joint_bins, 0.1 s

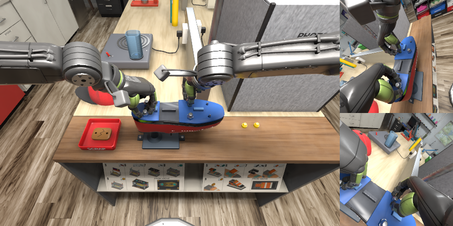R joints 108 31 -105 116 63 -72 87, 475 -61 1006, -1 0 -100, 100 9 -1, 14, tips 15 32 124, 24 61 126, 6 60 125, -10 41 61, -22 40 56. L joints 113 45 -112 121 83 -45 32, 425 77 1006, -2 1 -100, -65 76 2, 14, tips 15 -32 124, 24 -62 126, 7 -59 125, -10 -41 61, -22 -40 56. Torso joints 423. Base. Head 0 50. Camera 102 1 1387, 64 0 -77, 0 -100 0

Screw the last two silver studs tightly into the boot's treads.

129 119 127 123 133 113 154 0 128 128 128 128 128 128 128 128 128 128 128 128 128 128 128 115 129 142 118 151 119 79 26 128 128 128 128 128 128 128 128 128 128 128 128 128 128 128 128 128 128 128 128 128
